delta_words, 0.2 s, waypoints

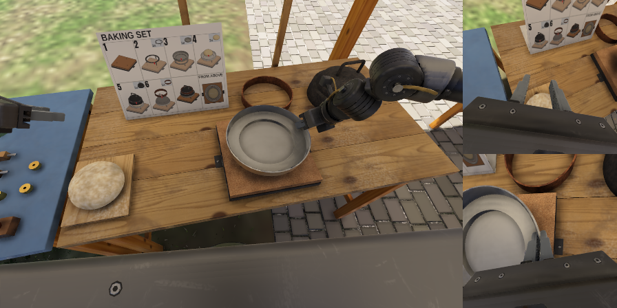R 229 499 427, -28 87 40, 90 9 43, 4. L -445 359 340, 23 77 60, 93 0 -36, 40. Base. Camera 604, 0 85 53, 100 0 0

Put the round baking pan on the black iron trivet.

R right 0 open 20 L right 0
